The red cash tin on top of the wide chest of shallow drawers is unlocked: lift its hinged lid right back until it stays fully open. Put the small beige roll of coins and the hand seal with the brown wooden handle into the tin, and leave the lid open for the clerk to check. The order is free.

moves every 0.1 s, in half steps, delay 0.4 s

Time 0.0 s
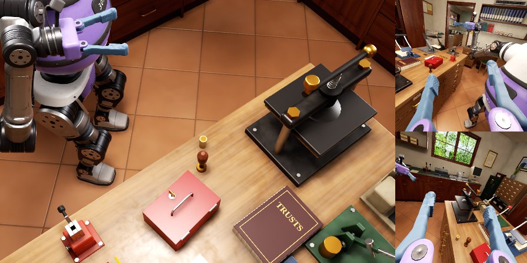C559 R466675417595507531531499405100e390747389 L510700521454507411418457539100e479743603

hold
R500512493496500502500
R501530481490498508500
R502552468483498515500
R504572455475498519500
R504584447471498521500
R504586445471498521500
R504586445471498521500
R502586443470498523500
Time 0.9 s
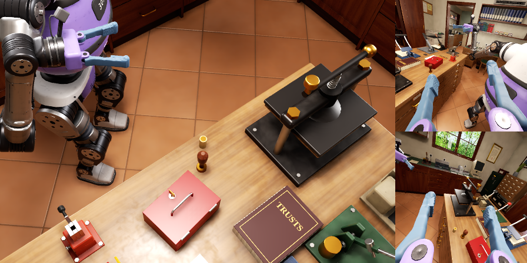C559 R466684412593518531533492406100e389749391 L510700521454507411418457539100e479743603

R501586445470498523500
R503586446470498523500
R504586445470498523500
R502584443470498523500
R502584443470498523500
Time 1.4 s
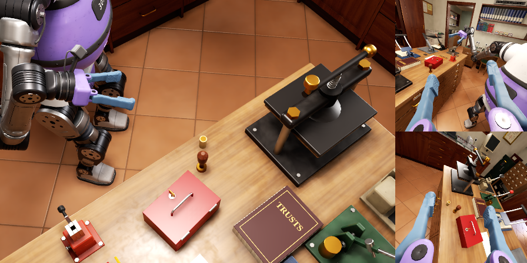C559 R467708396586544525539474412100e382753394 L510700521454507411418457539100e479743603

R504586445470498523500
R507588447471498521500
R508590450471500521500
R511592452472500520500
R516594458475498519500
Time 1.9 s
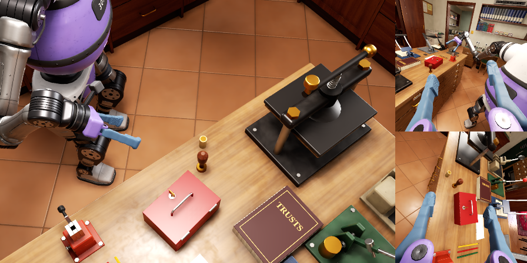C559 R467731381574567511549459423100e375752395 L510700521454507411418457539100e479743603

R520588467477498516500
R521576476481500514500
R519558486486500510500
R514540493491500506500
R508524496
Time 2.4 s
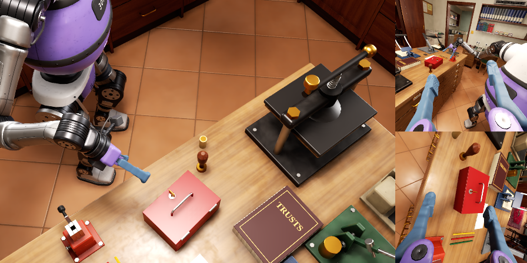C559 R471757368559581494559452435100e371750395 L510700521454507411418457539100e479743603

R505512496497500501500
R503506499
hold
R500500500
hold
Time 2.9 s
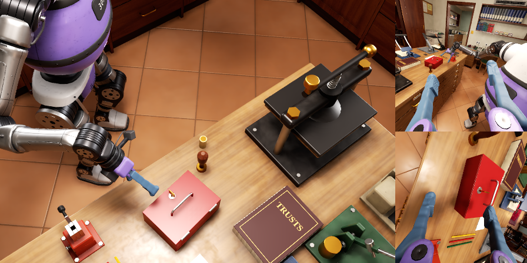C559 R474770365553584486563450440100e372748393 L510700521454507411418457539100e479743603

hold
R519514496500502500500
R540526491
R546534485502502501500
R543536483
R535534485e532508500
R529528486
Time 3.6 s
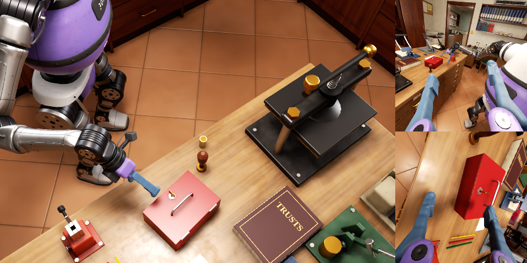C559 R476771364553584485563450440100e373748393 L510700521454507411418458539100e479743603

R525520488
R517510490
R511496491
R510486492
R507480493501500503500
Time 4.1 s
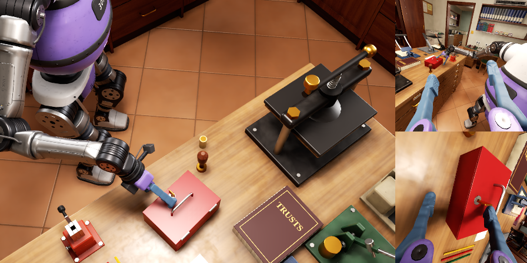C559 R487780360552584486563451440100e383749391 L510700521454507411418457539100e479743603

R507474493504500505500
R508472491506500506500
R512474489506500506500
R515474486506500506500
R515474486507500507490
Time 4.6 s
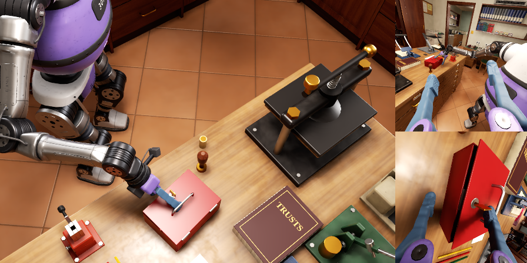C559 R491779358552584486563451439100e387747389 L510700521454507411418457539100e479743603

R515474481507500507500
R518474481507500504475
R518476481505502503500
R520480482502502504477
R520482482502500504500
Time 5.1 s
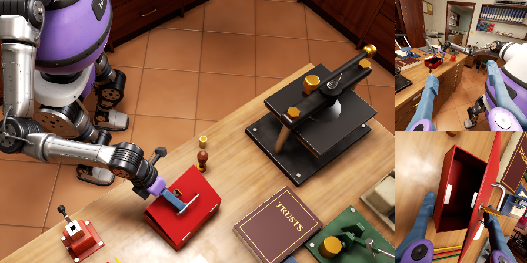C559 R494772355546588491566459437097e395741386 L510700521454507411418457539100e479743603

R517484482503500502477
R510472485
R503458485
R503452481496500495500e509486497
R509454480491500492500e508492498
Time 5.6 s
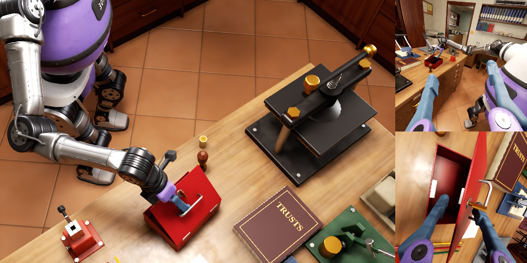C559 R499766349541591496568466435047e407736384 L510700521454507411418457539100e479743603

R517462475488500489500
R526466469487500487500
R530474470487500487500
R532480471487500487500
R532486471487500487500
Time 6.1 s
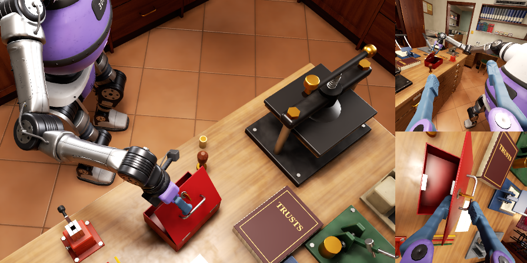C559 R501756345544589493567462436034e410733384 L510700521454507411418457539100e479743603

R530490470487500487500
R527494475489500488500
R522496479489500488500
R518496483491500492500
R513496487493500493500
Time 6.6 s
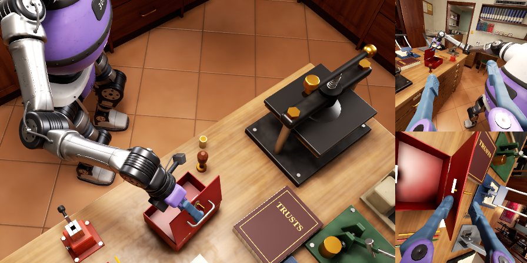C559 R509749336555582483561447441034e414731384 L510700521454507411418457539100e479743603

hold
R501500498
hold
hold
R490492515504506498500
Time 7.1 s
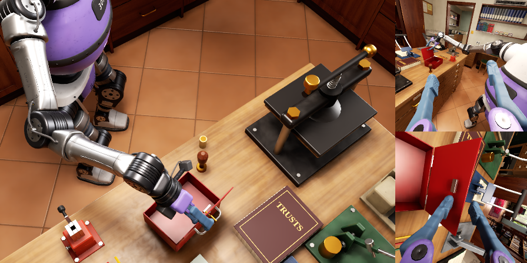C559 R515748330563574476556436447034e416731385 L510700521454507411418457539100e479743603

R481484531509514497500
R475484551516522494500e465520498
R476490568520526492500e462528503
R484504581522528493500e467534509
R489516587522530493522e480538515
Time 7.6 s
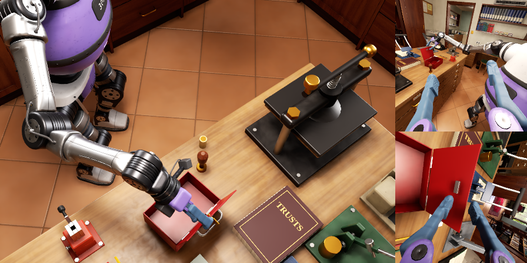C559 R513746334562574475552437442034e413732384 L510700521454507411418457539100e479743603

R494522590524530492500e488542521
R496524591524530492500e495544525
R496526591523530491500e500546529
R496528591523528491500e505548532
R497530590522528493500e509548537
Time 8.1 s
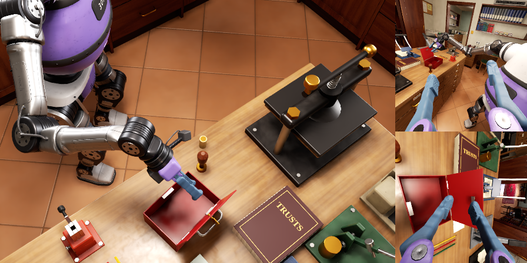C559 R509747356561574473528448419036e405742387 L510700521454507412418457539100e479743603

R499532591522530493500e512548542
R498534593523530491500e510544543
R497536590523528491500e502526526
R498536588522528493500e497506505
R498538585522530493500e498496496
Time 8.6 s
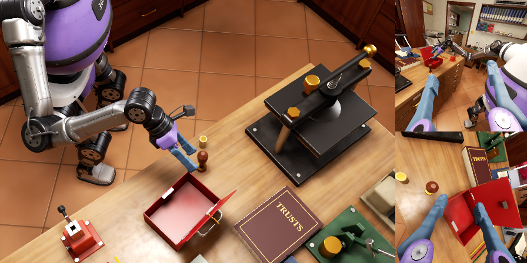C559 R508754378560575471502463407056e406752394 L510700521454507412418457539100e479743603

R501544580523530491500e503496495
R505548571523528491500e507498497
R508550552521524495500e508500503
R512544532516520494500e507502504
R509532518511512495500
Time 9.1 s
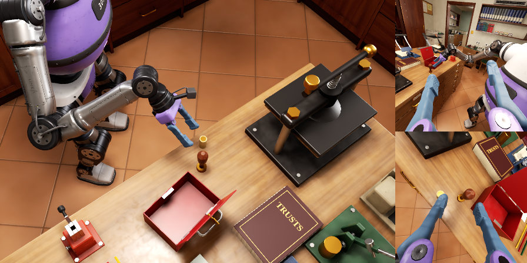C559 R507764403558576470473483405056e407758400 L510700521454507411418457539100e479743603

R506520509507506497500
R503510502503504499500
R502504501
hold
hold
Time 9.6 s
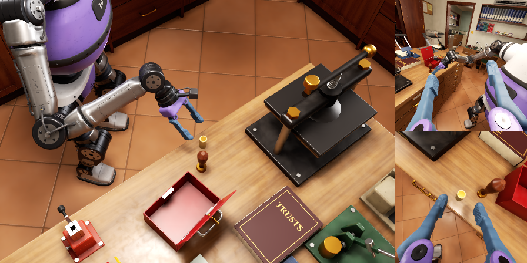C559 R510776414556577471455499411056e409759401 L510700521454507411418457539100e479743603

R509516494
R519532486503500499500
R525540485
R526538484
R523532487
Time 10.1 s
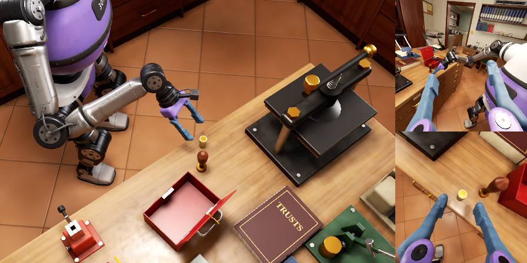C559 R510776414556577470454499411056e409760402 L510700521454507411418457539100e479743603

R518526491500498500500
R511516495
R505508496
hold
hold
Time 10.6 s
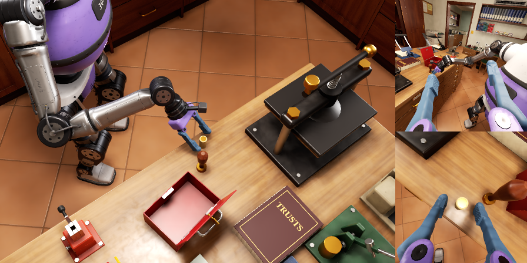C559 R517786410556578472454501411056e410761404 L510700521454507411418457539100e479743603

R500500500500500500460
R500500500500500500460
R500500500500500500460
R500500500500500500460
R500500500500500500471
hold
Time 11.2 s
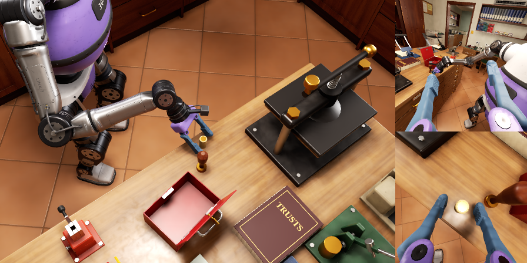C559 R518788409556578472455501411056e411761404 L510700521454507411418457539100e479743603

hold
hold
hold
hold
R494480498500502500500
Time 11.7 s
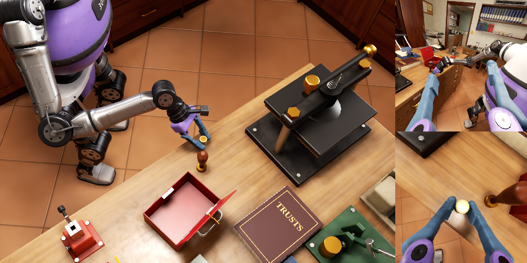C559 R518788409556578472455501411022e411761404 L510700521454507411418457539100e479743603

R486458495
R476434486500504500500
R466420472500506500500
R460422451500510500500
R457436435500512500500
R460454420500514500500
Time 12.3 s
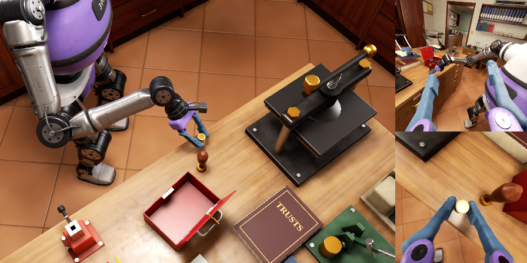C559 R516782408556578471454501411022e411760403 L510700521454507411418457539100e479743603

R466470407500516500500
R472484402499518502500
R476494399499518502500e477482484
R480500397500516500500
R483504397500516500500
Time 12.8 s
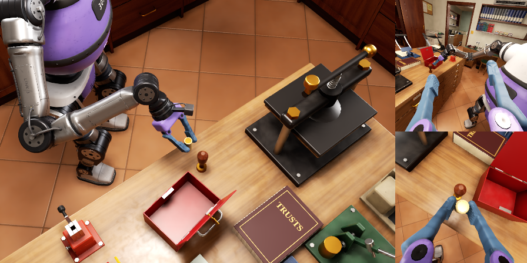C559 R505765391553577466444501417022e404752394 L510700521454507411418457539100e479743603

R487508397498514499500
R491514402498512499500
R494516416498510499500
R499514434500508500500
R500510457499506502500
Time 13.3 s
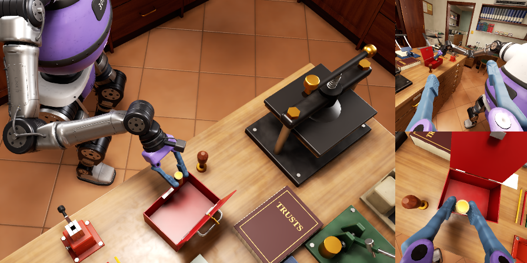C559 R499764363547578458432501427022e397746389 L510700521454507411418457539100e479743603

R500506476
R501504488
hold
R500500500
hold
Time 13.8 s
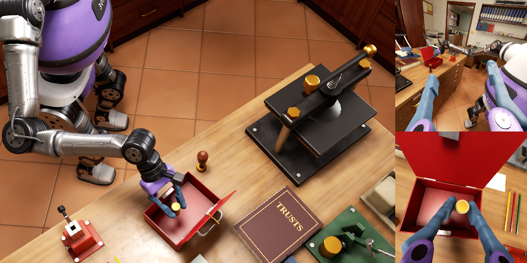C559 R498768344543578454427500432022e398743387 L510700521454507411418457539100e479743603

hold
R500516500
R502536501
R502548501
R500550500e497524515
R500550500501500498500
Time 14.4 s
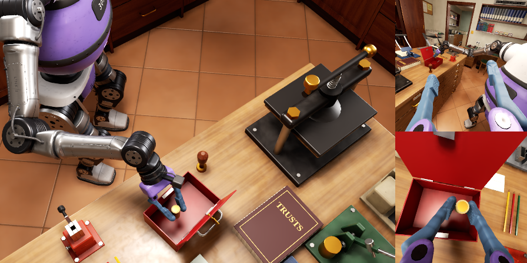C559 R498770343543578454427500432022e398743387 L510700521454507411418457539100e479743603

R500544500
R502534501
R500524500
R500514500
R499508502500500500526
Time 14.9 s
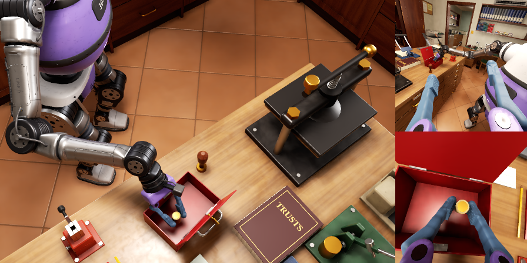C559 R498782343543578454427501432022e398748390 L510700521454507411418457539100e479743603

R500504500
hold
hold
hold
hold
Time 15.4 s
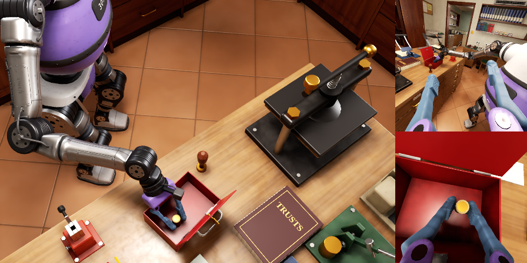C559 R498787344543578454427501432024e398750392 L510700521454507411418457539100e479743603

R493482510
R486458517
R481434528498498499500
R478422540498496499500
R484424556500494500500
R495432569500494500516
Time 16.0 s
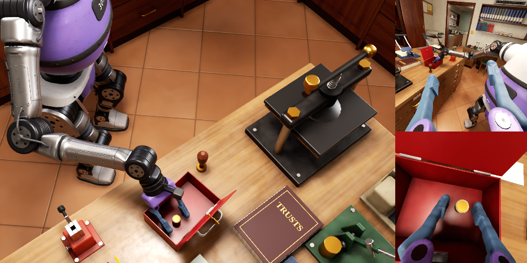C559 R498786344544578454427501432048e397750391 L510700521454507411418457539100e479743603

R506446581498492499500
R516460591497490498500e518508505
R521472597497490498500
R526480597497490498500
R530490595497488498500
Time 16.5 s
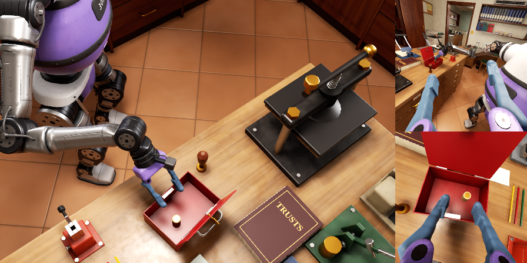C559 R494766357546577455429501429048e391744388 L510700521454507411418457539100e479743603

R532500592498488496500
R533514573498488496500
R528526551498490499500
R521526529
R515518513500496500500
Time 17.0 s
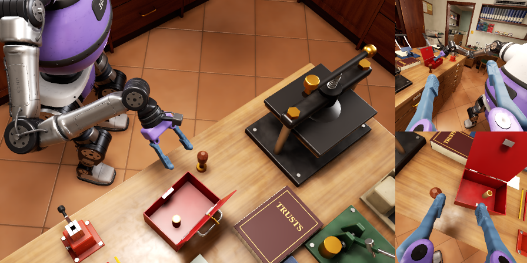C559 R500759383552574457437500423064e399748390 L510700521454507411418457539100e479743603

R508510506
hold
hold
hold
R509510494499500497500
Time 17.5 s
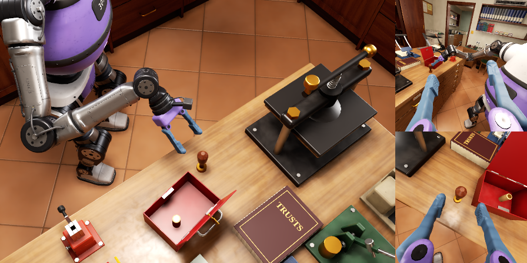C559 R507764396556573460442499418064e405753394 L510700521454507411418457539100e479743603

R518522488
R523530484
R524532482
R525530481
R524530482
